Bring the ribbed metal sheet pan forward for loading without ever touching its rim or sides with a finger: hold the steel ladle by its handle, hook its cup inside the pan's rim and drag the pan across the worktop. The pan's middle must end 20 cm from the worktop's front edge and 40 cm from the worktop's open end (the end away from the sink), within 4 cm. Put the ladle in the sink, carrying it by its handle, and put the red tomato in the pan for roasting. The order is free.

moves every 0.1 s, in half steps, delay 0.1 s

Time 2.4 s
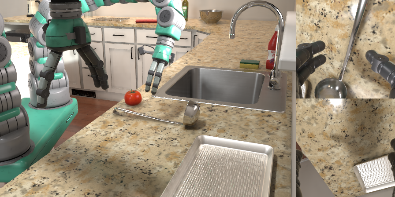C520 R459553410500600500566500575126t500425646i512574647m488574647e408469445 L500587512472589464512540591059t500539646i512462647m488462647e475507578

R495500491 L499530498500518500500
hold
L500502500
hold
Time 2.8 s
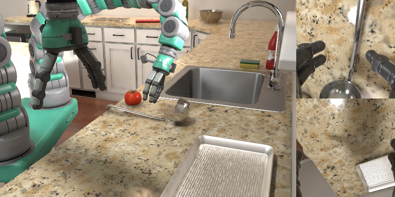C520 R458553408500600500567500574126t500425646i512574647m488574647e408469445 L500594511466589468527541587059t500539646i512462647m488462647e479511572

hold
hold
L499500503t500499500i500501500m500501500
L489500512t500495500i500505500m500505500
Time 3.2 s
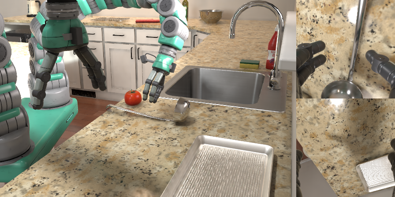C520 R458553408500600500567500574126t500425646i512574647m488574647e408469445 L500594510466589468526541587059t500539646i512462647m488462647e479511572

L476500522500502500500
L463500535t500495500i500505500m500505500e482482543
L459500543t500496499i500503499m500503499
L462500539t500488497i500509498m500509498
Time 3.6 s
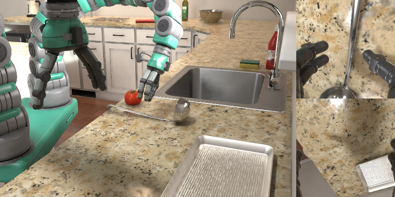C520 R458553408500600500567500574126t500425646i512574647m488574647e408469445 L494594516467589469527541587049t500534646i512467647m488467647e476509578

L475498527498502501500t500497500i500502500m500502500
L486500515t500502501
R500500500 L496500506
hold
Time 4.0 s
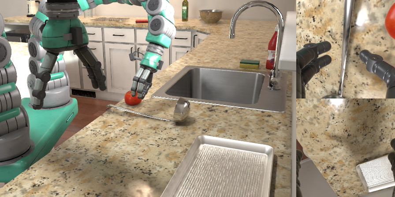C520 R458553408500600500567500574126t500425646i512574647m488574647e408469445 L489594521466589468528542587041t500529645i512471646m488471646e473507586

Lt500501500
L499502498t500497500i500503500m500503500
L491516492t500495500i500505500m500505500
L484530484t500495500i500505500m500505500
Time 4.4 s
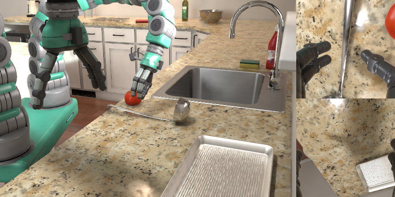C520 R458553408500600500567500574126t500425646i512574647m488574647e408469445 L489594521466589468528542587042t500530646i512471647m488471647e473508585

L482534483t500495500i500505500m500505500
L483532487t500499500i500501500m500501500
L488530489t500491498i500506499m500506499
L491528492500500500500t500498500i500502500m500502500
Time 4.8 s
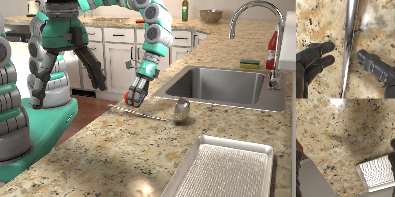C520 R458553408500600500567500574126t500425646i512574647m488574647e408469445 L486601518466589469528541587032t500525646i512476647m488476647e474510583

L495522497t500494498i500505499m500505499
L497518499t500501501i500500501m500500501
hold
hold
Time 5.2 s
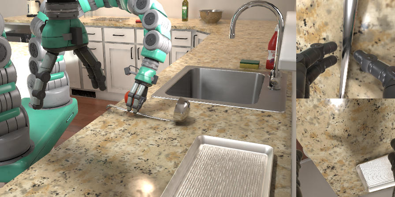C520 R458553408500600500567500574126t500425646i512574647m488574647e408469445 L485606517466589469528541587023t500520644i512479647m488479647e475513582

Lt500504501
Lt500504501
Lt500500501i500504499m500504499
L500504500t500497501i500506500m500506500
L500506500i500506500m500506500
L499506498t500496501i500505500m500505500
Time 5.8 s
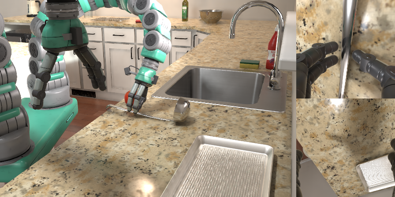C520 R458553408500600500567500574126t500425646i512574647m488574647e408469445 L485606517466589469528541587018t500517645i512482647m488482647e475513582

L499506498t500497501i500506500m500506500
L499506498t500497501i500506500m500506500
Lt500502501i500506500m500501500
L499506498t500496498i500505497m500506497
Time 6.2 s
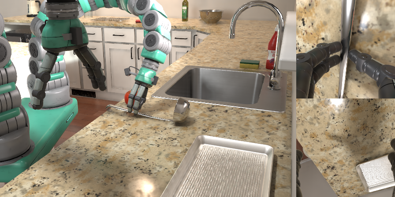C520 R458553408500600500567500574126t500425646i512574647m488574647e408469445 L485607517466589469528541587009t500513645i512487648m488485648e475513582

Li500505497
hold
Lt500497499
hold
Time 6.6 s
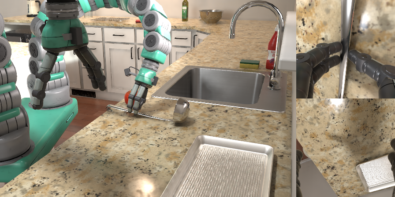C520 R458553408500600500567500574126t500425646i512574647m488574647e408469445 L485607517466589469528542587008t500512644i512487647m488485647e475514582

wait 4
L501502497513502494500
L504500494526502490500
L504500492533504485500
L504500492535504485500
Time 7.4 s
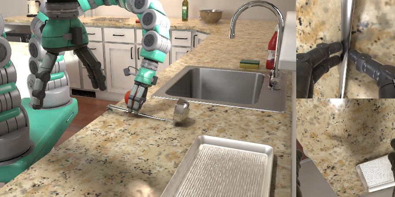C520 R458553408500600500567500574126t500425646i512574647m488574647e408469445 L485607516469592477530533589008t500512644i512487646m488486647e474510576

L503500491535504485500t500496499m500505499
L503500491529502486500t500495498i500503499
L503500495518502492500t500494498i500503499m500504499
Lt500493497i500504499m500505498
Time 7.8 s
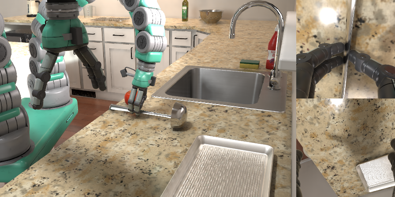C520 R458553408500600500567500574126t500425646i512574647m488574647e408469445 L486607515479598500535508593003t500510644i512491645m488489646e469502557

L500498500t500493497i500505499m500506498
Lt500492497m500507498
Lt500491496i500506498
Lt500491496i500507497m500508497
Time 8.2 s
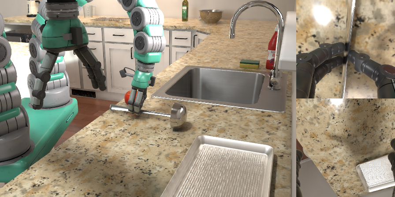C520 R458553408500600500567500574126t500425646i512574647m488574647e408469445 L486607515480598503535505594001t500509644i512491646m488490646e469502554

Lt500490496i500508497m500509497
Lt500489495m500510496
Lt500488495i500509497m500511496
Lt500487494i500510496
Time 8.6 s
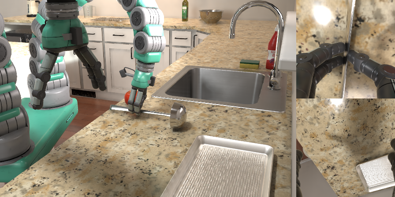C520 R458553408500600500567500574126t500425646i512574647m488574647e408469445 L486606515480598503535505594000t500508644i512492645m488490646e469502554

Lt500487493m500512495
Lt500486493i500511495m500513495
L500500500504500499500t500485492i500512495m500514494
L500500500506500498500
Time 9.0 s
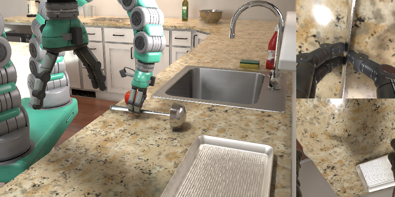C520 R458553408500600500567500574126t500425646i512574647m488574647e408469445 L486606515480598503535505593000t500508644i512492646m488490646e469502554

L500500500506500500500t500484491i500513494m500515494
L500500500506500500500t500483491i500514494
Lm500516493
L500500500t500483491i500514493
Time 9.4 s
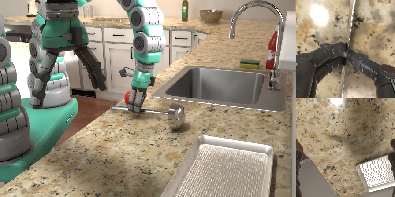C520 R458553408500600500567500574126t500425646i512574647m488574647e408469445 L486606515480598507535501594000t500507643i512492646m488491646e468501551

Lt500482490i500515492m500517492
Lt500483491i500514493m500516493
hold
L500500500
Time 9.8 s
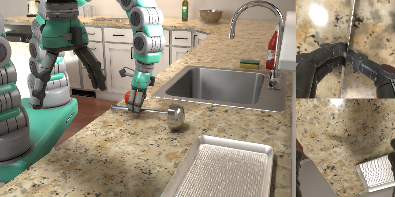C520 R458553408500600500567500574126t500425646i512574647m488574647e408469445 L486606515481598507535500594000t500507643i512492646m488491646e468501551

L500498500
hold
L500498500
L500496500
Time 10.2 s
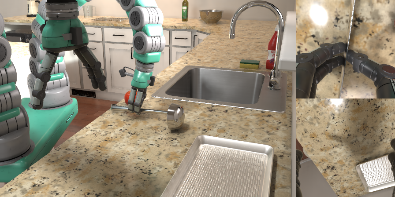C520 R458553408500600500567500574126t500425646i512574647m488574647e408469445 L486606515481598507535500594000t500507643i512492646m488491646e468501551

hold
L500498500
L500498500
hold
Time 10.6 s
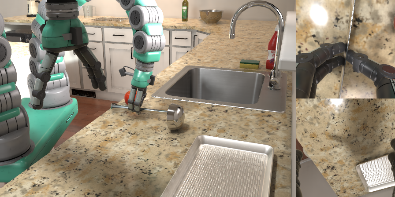C520 R458553408500600500567500574126t500425646i512574647m488574647e408469445 L486605515481598507535500594000t500507643i512492646m488491646e468500551

hold
hold
L501502502485500507500
L501506504470498512500t500488494i500511495m500512495
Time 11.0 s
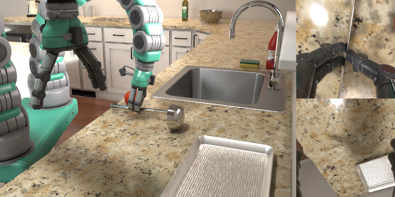C520 R458553408500600500567500574126t500425646i512574647m488574647e408469445 L486605515480598506535501593000t500507643i512492646m488491646e467500551

L504506505464496514500t500496498i500504498m500504498
L502506506465494515500t500501500i500499500m500499500
L502508508463494516500t500501500i500499500m500499500
L502508506464496514500t500502500i500499500m500499500
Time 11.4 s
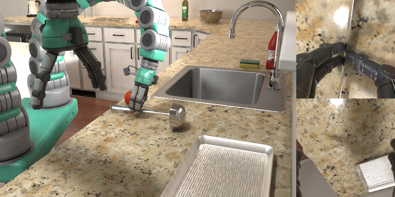C520 R458553408500600500567500574126t500425646i512574647m488574647e408469445 L486606515470594481531528591001t500508644i512491646m488489647e473506568

L501504504478498509500t500502500i500498500m500498500
L504502499
L515500493t500501500
L525500488t500501502i500502500m500503500
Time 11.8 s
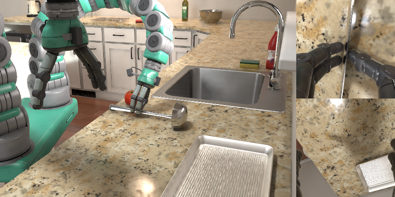C520 R458553408500600500567500574126t500425646i512574647m488574647e408469445 L487607515466589469528541587005t500511644i512489646m488487647e476514581

L531502486t500499502i500504500m500505500
L529502485t500498501i500504500m500505500
L520500489t500502501i500505500m500505500
Lt500496498i500504498m500505498
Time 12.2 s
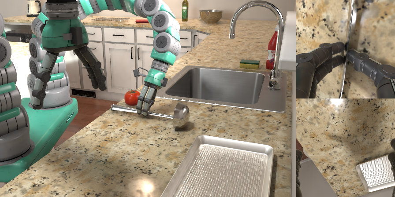C520 R458553408500600500567500574126t500425646i512574647m488574647e408469445 L493607513465588469528541587001t500509645i512491647m488490647e479515576

Lt500484492i500512494m500513493
L500502500t500474484i500519489m500520488
Lt500472482i500520489m500522488
Lt500475484i500519490m500520489
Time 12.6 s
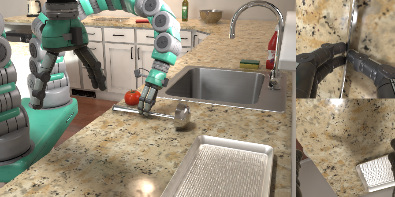C520 R458553408500600500567500574126t500425646i512574647m488574647e408469445 L493607512465589469528541587000t500508644i512493645m488492646e480515575

L500498500503500497500t500481489i500514493m500516492
L499490498520504491500t500481490m500515493
L498480494539510483500
L498472492551512477500t500480489i500515493m500517492
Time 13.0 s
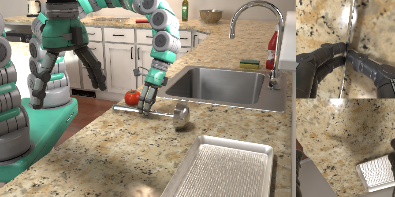C520 R458553408500600500567500574126t500425646i512574647m488574647e408469445 L494606513469592478531532589000t500508644i512493646m488492646e479512571

L498464492553512477500t500477487i500518491m500519491
L497440497534508481500t500475484i500520489m500521489
L497420499510502486500t500474483i500522488m500522488
L500422500499500490500t500477486i500520490m500521489
